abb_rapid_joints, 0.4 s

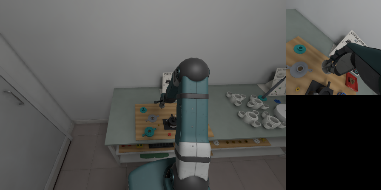R joints 13 41 116 -14 0, 588 -106 984, 0 0 -100, 97 -23 0, 7, tips 15 34 124, 24 57 125, 7 56 125. Torso joints 787. Camera 19 158 1739, 67 -12 -73, -18 -98 0
MoveAbsJ [13.0,40.8,116.0,-13.8,0.4], vmax, fine, tool0;
g_MoveTo 7.2;
Set_thumb [15.3,34.3,124.5];
Set_index [24.4,56.7,125.3];
Set_middle [6.6,56.3,125.4];
Set_torso [787.4];

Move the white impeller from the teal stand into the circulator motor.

MoveAbsJ [22.9,37.7,124.0,-18.7,-0.2], vmax, fine, tool0;
g_MoveTo 0.0;
Set_thumb [14.7,42.3,122.3];
Set_index [23.6,53.3,124.2];
Set_middle [6.2,52.5,123.8];
